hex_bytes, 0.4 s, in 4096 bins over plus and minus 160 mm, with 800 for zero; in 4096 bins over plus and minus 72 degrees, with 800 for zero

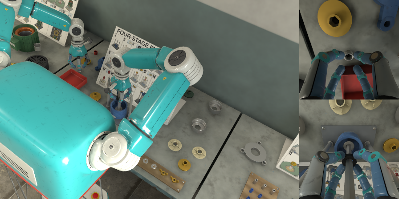R -17 885 809, -1 100 0, -21 0 98, 26, tips 0 -20 123, 20 0 123, 0 19 123, -19 0 123. L -237 969 1074, 2 99 -11, 98 1 19, 29, tips 0 21 123, 21 0 123, 0 -21 123, -21 0 123. Base. Camera 1004, 9 74 67, 99 -13 0

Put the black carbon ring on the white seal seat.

800800800800800800B5A8007CE80283C80080380084F8037AA8008038448058E67FE816800D228007E17F37CF8007F28008317F28318007F2800800800
